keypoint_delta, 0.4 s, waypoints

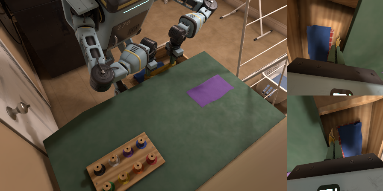R 26 832 756, 1 100 1, -56 -1 83, 3. L 179 834 859, -1 100 0, 54 0 -84, 3. Base. Camera 1645, 0 81 58, 100 0 0

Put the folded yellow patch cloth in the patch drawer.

R471568543502498497507500490 L473568542507500491502502499 B500500500
